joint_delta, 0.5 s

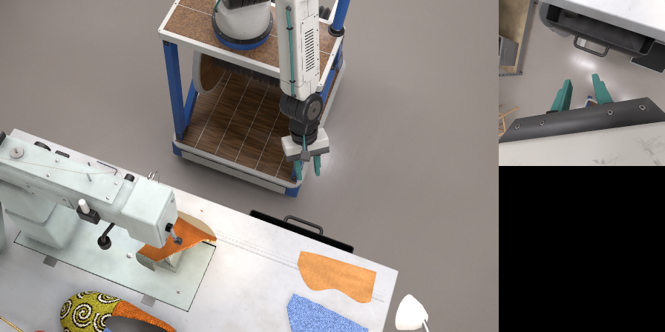R joints -40 23 133 64 4 -56, 617 306 163, 26 30 -92, 56 -82 -11, 38. Camera 1322 344 1499, -44 -13 -89, -36 93 5

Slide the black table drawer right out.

R460588467459366195490
